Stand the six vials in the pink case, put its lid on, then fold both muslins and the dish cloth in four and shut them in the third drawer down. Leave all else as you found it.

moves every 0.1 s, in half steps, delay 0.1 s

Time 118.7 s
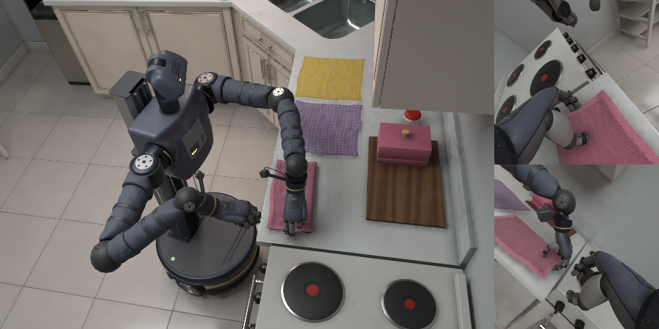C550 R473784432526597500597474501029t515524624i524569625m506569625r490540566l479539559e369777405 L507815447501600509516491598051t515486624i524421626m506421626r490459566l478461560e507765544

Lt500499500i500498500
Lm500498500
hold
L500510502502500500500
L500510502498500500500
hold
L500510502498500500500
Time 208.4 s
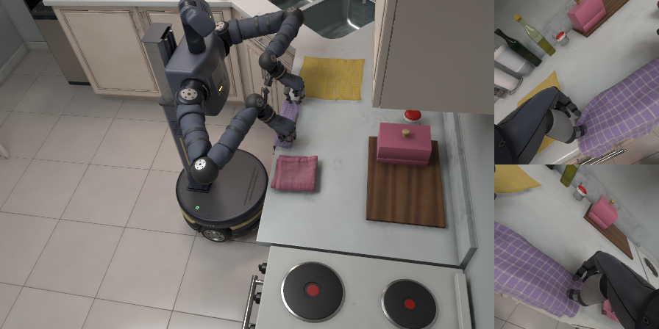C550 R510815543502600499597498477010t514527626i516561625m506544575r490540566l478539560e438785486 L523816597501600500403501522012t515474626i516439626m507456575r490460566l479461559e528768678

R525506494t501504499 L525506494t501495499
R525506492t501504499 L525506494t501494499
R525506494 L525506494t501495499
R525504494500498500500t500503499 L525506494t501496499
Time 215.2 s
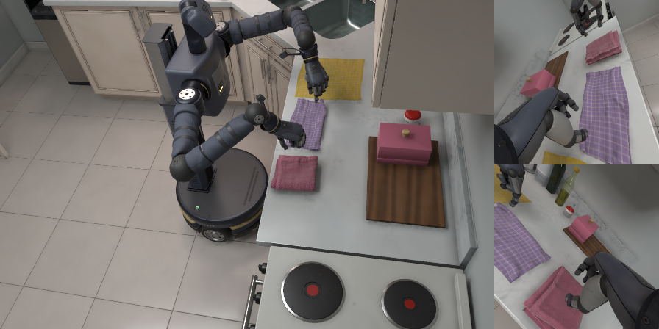C550 R514787507508600500600492503026t515518624i515575625m506544575r490540566l478539560e420777483 L539796579501600497473503596025t515481625i515425625m507456575r490460566l479461559e528769683

R477484441500520500500 L476514431500530500500e500508433
R481488450500516498500 L476514433502528500500
R487492466500512498500 L476514433502528500500
R492494475500508500500 L476514433500530500500
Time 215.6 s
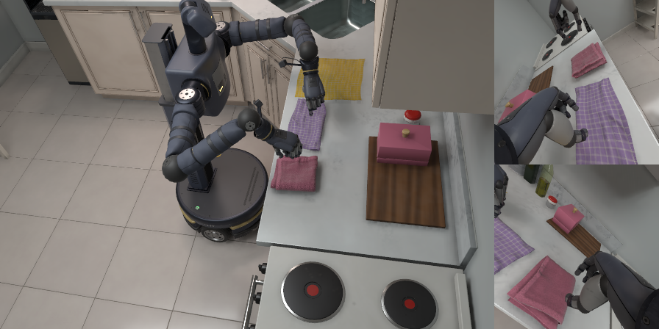C550 R510784495509600500599491489026t515518624i515575625m506544575r490540566l478539560e413776484 L533799564500600499495501600025t515481625i515425625m507456575r490460566l479461559e528770668

R496496488 L476514435500530500500
L476518435502528500500
L479524440502524500500e479496436
Re498496500 L482532448500520500500e480484448
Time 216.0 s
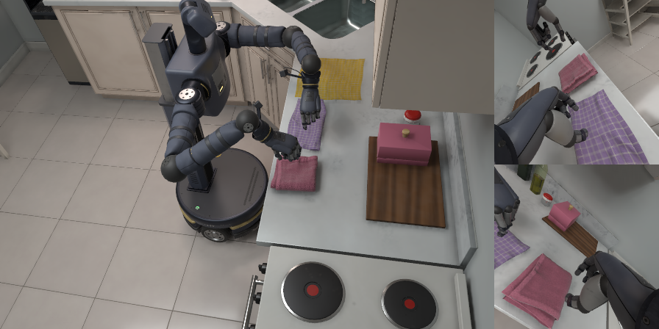C550 R509783493508600500599492487026t515518624i515575625m506544575r490540566l478539560e412776484 L528803550500600500517500599025t515481625i515425625m507456575r490460566l479461559e525773651

L489538463e487488469
L493540479e494494487
L497536492500500500500e498500498
L500524498e500504500
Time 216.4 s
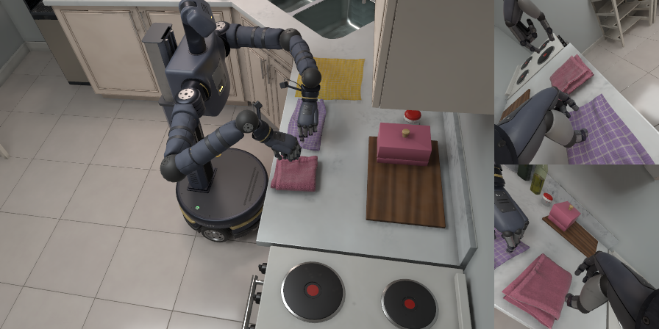C550 R509783493508600499599492487026t515518624i515575625m506544575r490540566l478539560e412776484 L526811542500600500523500597025t515481625i515425625m507456575r490460566l479461559e522771643

L500514500e501502504
hold
R500500500
L500498502
hold
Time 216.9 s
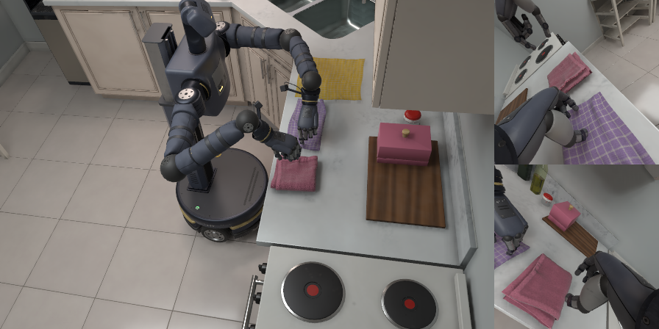C550 R509783493508600500599492487026t515518624i515575625m506544575r490540566l478539560e412776484 L526813542500600500524500597025t515481625i515425625m507456575r490460566l479461559e522771643

hold
L500504500
L500510500
L500514500
L498516500
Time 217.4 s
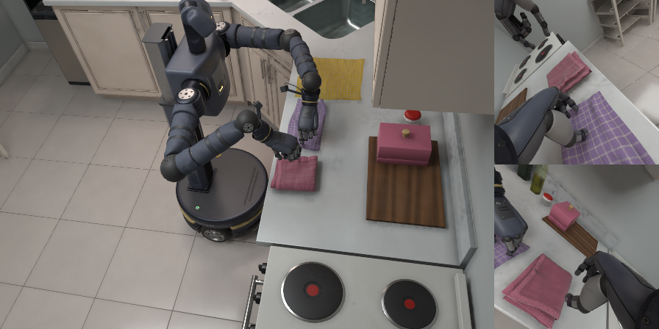C550 R509783493508600500599492487026t515518624i515575625m506544575r490540566l478539560e412776484 L526815542500600500524500597025t515481625i515425625m507456575r490460566l479461559e522772643

L498514502
L500510502
hold
hold
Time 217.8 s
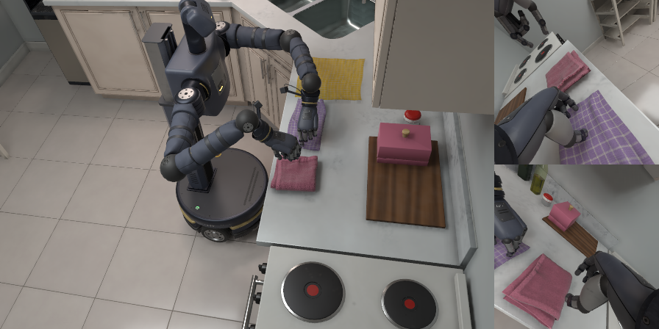C550 R509783493509600499599491487026t515518624i515575625m506544575r490540566l478539560e412776484 L526816542500600500524500597025t515481625i515425625m507456575r490460566l479461559e522773643

Lt501501499
L500508500
hold
Lt500501500
Lt500500501
Li500499501
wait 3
L500508502t500495500i500506500
hold
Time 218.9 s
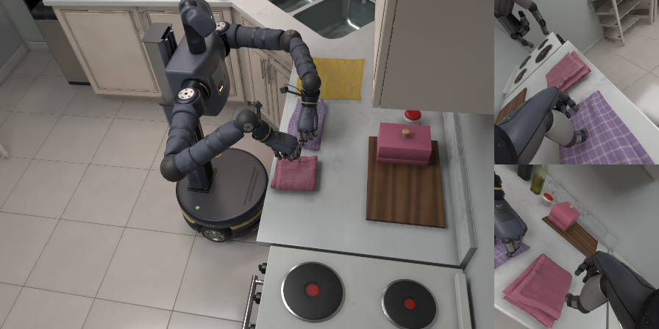C550 R509783493509600499599491487026t515518624i515575625m506544575r490540566l478539560e412776484 L526816542500600499524501597025t515481625i515426626m507456575r490460566l479461559e522773643

Lt500494500i500507500
Lt500495500i500507500
Lt500495500i501507500
Lt500495500i501508500
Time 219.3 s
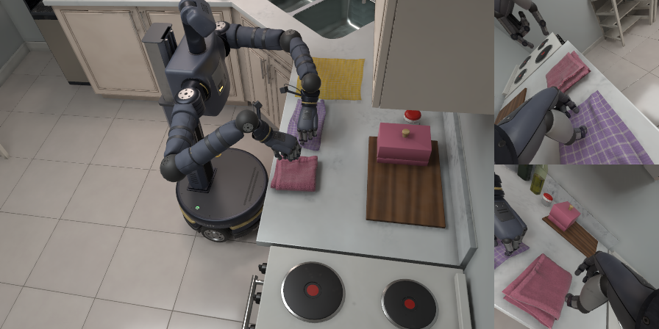C550 R509783493509600499599491487026t515518624i515575625m506544575r490540566l478539560e412776484 L526816542500600499524501597016t515475625i515432626m507456575r490460566l479461559e522773643

Lt500495500i501508500
Lt500495499i501508499
Lt500495499i501509499
L502508502t500495500i501508500
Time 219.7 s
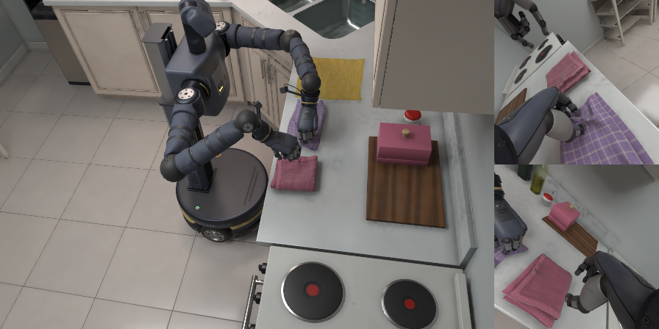C550 R509783493509600499599491487026t515518624i515575625m506544575r490540566l478539560e412776484 L526816542500600499524501597006t515469624i516440626m507456575r490460566l479461559e522773643

hold
Lt500497500i501507499
Lt499495500i501508498
L500510502t500495500i501507498
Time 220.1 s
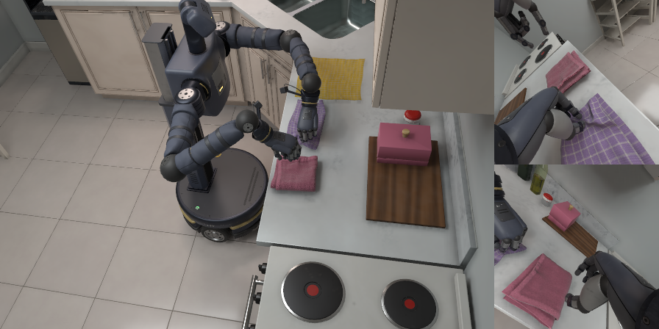C550 R509783493509600499599491487026t515518624i515575625m506544575r490540566l478539560e412776484 L526816542500600500524500597000t515465625i516447626m507456575r490460566l479461559e522773643

Lt500494500
Lt500493499
Lt500492499
hold
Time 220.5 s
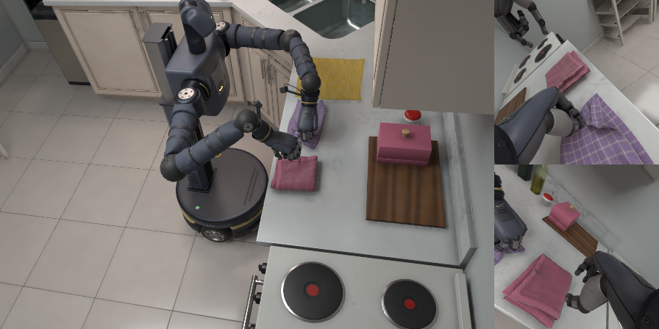C550 R509783493509600499599491487026t515518624i515575625m506544575r490540566l478539560e412776484 L526816543500600500524500597000t514462625i517451625m507456575r490460566l479461559e522773643

Lt501490497i501508497m500500499
Lt503482493i503516493m500500497r500500497l500500498
Lt503476489i504522489
Lm500500497r500500497l501500497
Lm500500497r500500497
Lm500500497r500500497l501499498
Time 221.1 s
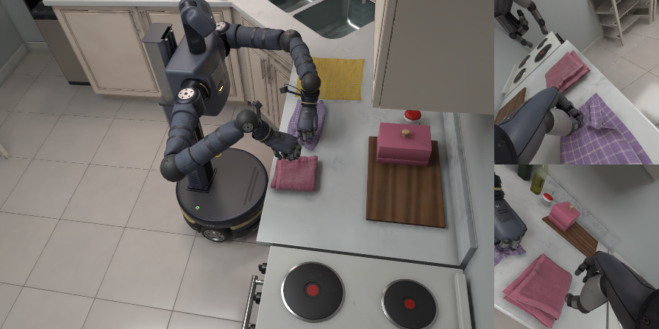C550 R509783493509600499599491487026t515518624i515575625m506544575r490540566l478539560e412776484 L526816543500600500524500597000t513460625i518452625m507456571r490460563l479461557e522773643

L502510500m500500497r500500497l500500498
Lm500500497r500500497l500500498
Lm500500497l500500498
Lm500500497r500499498l500499498
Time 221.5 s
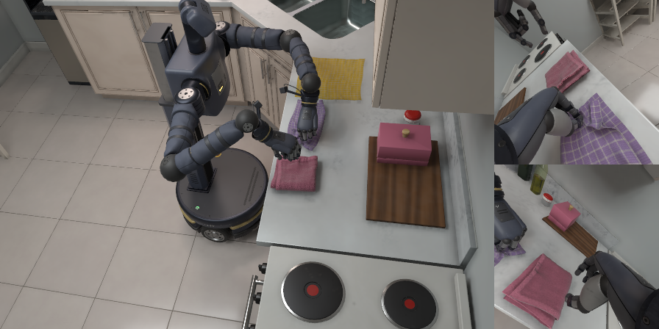C550 R509783493509600499599491487026t515518624i515575625m506544575r490540566l478539560e412776484 L526816543500600500524500597000t512459624i518452625m507456567r490460559l479461554e522773643

Lm500500497l500499498
Lr499499498
Lm500499498r499499499l500499499
hold
